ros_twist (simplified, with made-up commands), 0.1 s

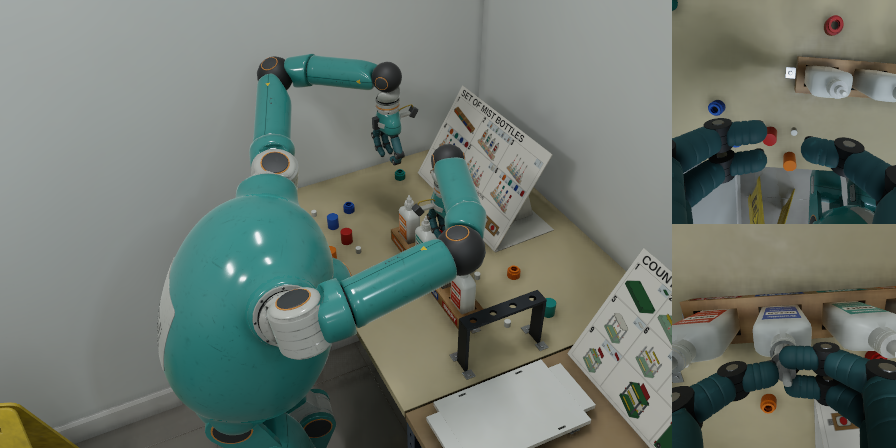R 444 140 949, 0 4 -100, -21 98 4, 1, tips 0 -12 128, 12 5 130, -12 7 130. L 370 391 1032, 0 0 -100, 23 -97 0, 23, tips 0 21 130, 12 -19 130, -12 -19 130. Base. Camera 52 -1117 2078, 8 77 -63, 98 -17 -8

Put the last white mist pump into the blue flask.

right_twist: {linear: {x: 0.002, y: 0.000, z: -0.053}, angular: {x: 0.00, y: 0.00, z: 0.00}}
right_gripper: {position: 0.000}
right_thumb: {thumb_x: 0.000, thumb_y: 0.000, thumb_z: 0.000}
right_index: {index_x: 0.000, index_y: 0.000, index_z: 0.000}
right_middle: {middle_x: 0.000, middle_y: 0.000, middle_z: 0.000}
left_twist: {linear: {x: 0.000, y: 0.000, z: 0.000}, angular: {x: 0.00, y: 0.00, z: 0.00}}
left_gripper: {position: 0.023}
left_thumb: {thumb_x: 0.000, thumb_y: 0.000, thumb_z: 0.000}
left_index: {index_x: 0.000, index_y: 0.000, index_z: 0.000}
left_middle: {middle_x: 0.000, middle_y: 0.000, middle_z: 0.000}
cmd_vel: {linear: {x: 0.000, y: 0.000}, angular: {z: 0.00}}
